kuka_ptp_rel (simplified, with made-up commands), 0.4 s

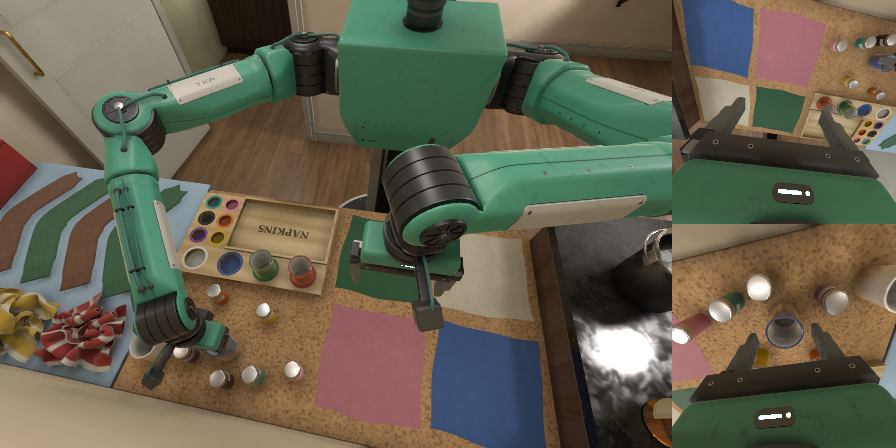R joints 98 46 -114 80 99 -73 32, 675 -354 99, -1 1 -100, -1 -100 -1, 78. L joints 112 16 -91 85 -69 97 -110, 578 3 375, 0 0 -100, 0 -100 0, 110. Torso joints 624. Base. Camera 762 -43 817, -51 -12 -85, -18 98 -3

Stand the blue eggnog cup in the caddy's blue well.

R: PTP_REL {A1 -1.55, A2 -0.27, A3 0.01, A4 -0.67, A5 -0.61, A6 1.22, A7 -0.18}
